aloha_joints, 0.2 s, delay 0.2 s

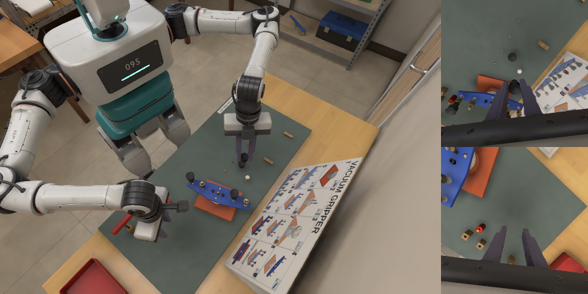R joints 93 39 -91 87 -88 91 8, 519 -210 98, 0 0 -100, 64 -77 0, 36. L joints 101 33 -93 92 -85 82 19, 526 115 152, 15 -13 -98, 64 77 0, 26. Torso joints 335. Base. Camera 774 -196 863, -39 33 -86, 67 74 -2
[1.756, 0.580, -1.623, 1.608, -1.476, 1.427, 0.334, 0.20, 1.619, 0.679, -1.589, 1.522, -1.537, 1.583, 0.147, 0.28, 0.335, 0.000, 0.000, 0.000]

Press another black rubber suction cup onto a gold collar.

[1.775, 0.344, -1.630, 1.317, -1.498, 1.451, 0.582, 0.13, 1.619, 0.679, -1.589, 1.522, -1.537, 1.582, 0.146, 0.28, 0.335, 0.000, 0.000, 0.000]
